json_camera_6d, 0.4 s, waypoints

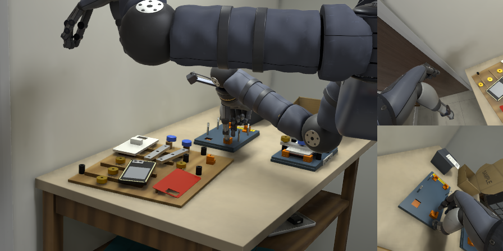R 118 24 1791, -3 96 28, 43 -24 87, 17, tips 15 24 124, 15 70 126, 6 43 74, -10 40 65, -21 39 57. L -177 -162 1262, -6 96 29, 95 14 -28, 96, tips 15 12 123, 21 -106 124, 4 -106 125, -13 -107 122, -28 -104 102. Base. Camera 578, 6 -96 -29
{"right": {"position": [0.118, 0.024, 1.791], "rotation": [-0.902, -0.148, 0.406, 0.431, -0.240, 0.870], "gripper": 0.017, "thumb": [0.015, 0.024, 0.124], "index": [0.015, 0.070, 0.126], "middle": [0.006, 0.043, 0.074], "ring": [-0.010, 0.040, 0.065], "little": [-0.021, 0.039, 0.057]}, "left": {"position": [-0.177, -0.162, 1.262], "rotation": [0.304, -0.258, 0.917, 0.951, 0.143, -0.275], "gripper": 0.096, "thumb": [0.015, 0.012, 0.123], "index": [0.021, -0.106, 0.124], "middle": [0.004, -0.106, 0.125], "ring": [-0.013, -0.107, 0.122], "little": [-0.028, -0.104, 0.102]}, "base": [0.000, 0.000, 0.000]}

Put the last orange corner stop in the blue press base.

{"right": {"position": [0.112, 0.009, 1.764], "rotation": [-0.985, -0.086, 0.151, 0.169, -0.275, 0.946], "gripper": 0.018, "thumb": [0.015, 0.023, 0.124], "index": [0.015, 0.070, 0.126], "middle": [0.007, 0.043, 0.074], "ring": [-0.010, 0.040, 0.066], "little": [-0.021, 0.039, 0.059]}, "left": {"position": [-0.177, -0.162, 1.262], "rotation": [0.304, -0.259, 0.917, 0.951, 0.143, -0.275], "gripper": 0.096, "thumb": [0.015, 0.012, 0.123], "index": [0.021, -0.106, 0.124], "middle": [0.004, -0.106, 0.125], "ring": [-0.013, -0.107, 0.122], "little": [-0.028, -0.104, 0.102]}, "base": [0.000, 0.000, 0.000]}
